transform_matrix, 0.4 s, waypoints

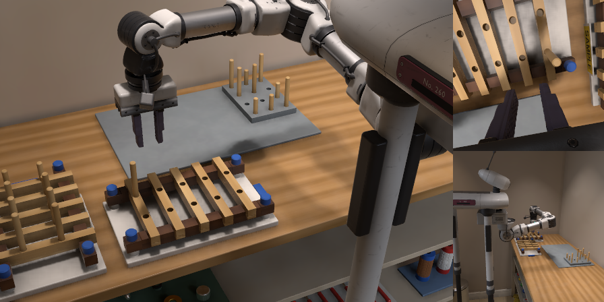R 541 390 176, 0 0 -100, 1 100 0, 29. Base. Camera -469 652 855, 76 -32 -57, -39 -92 0
matrix: -1.000 0.010 0.005 0.541 0.010 1.000 0.002 0.390 -0.005 0.002 -1.000 0.176; gripper: 0.029
base: 0.000 0.000 0.000

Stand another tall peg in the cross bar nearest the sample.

matrix: -1.000 0.010 0.003 0.614 0.010 1.000 -0.001 0.254 -0.003 -0.001 -1.000 0.166
